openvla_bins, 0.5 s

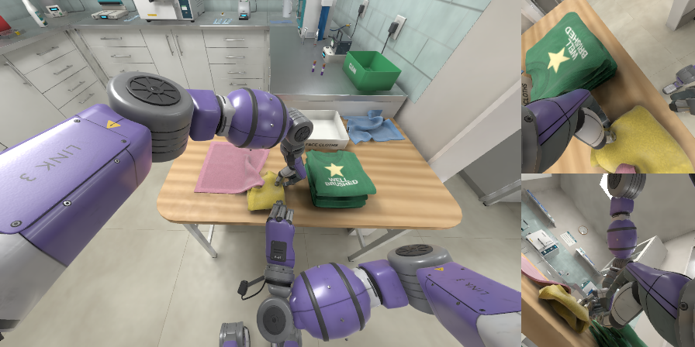R 55 104 474, 26 -41 87, -9 -91 -40, 17, tips 15 24 125, 16 70 125, 6 43 75, -10 40 66. L 66 35 581, -53 55 65, -84 -29 -45, 0, tips 16 -38 124, 16 -56 125, 7 -45 63, -10 -43 56. Base. Head 0 52. Camera 1309, 0 -62 -78

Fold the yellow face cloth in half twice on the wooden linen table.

128 128 128 128 128 128 46 128 128 128 128 128 128 128 128 128 128 128 128 125 128 127 128 128 128 0 127 134 130 128 123 130 128 128 130 128 128 131 128 128 128 128 128
